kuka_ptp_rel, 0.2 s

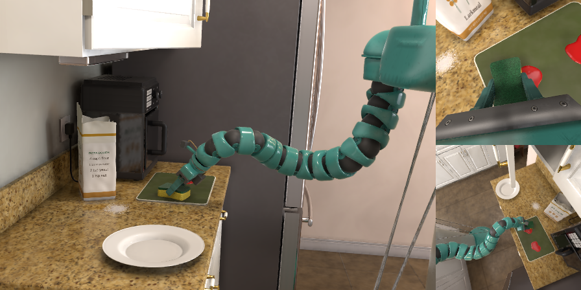R joints -35 9 29 24 29 -31 -136, 765 -115 32, 64 -15 -76, -23 -97 0, 52. Torso joints 723. Camera 370 1427 545, 16 -96 -22, -98 -17 5

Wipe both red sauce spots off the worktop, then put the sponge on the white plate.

PTP_REL {A1 0.46, A2 -0.22, A3 0.00, A4 0.00, A5 0.18, A6 0.25, A7 -0.02}
GRIP(50.7)
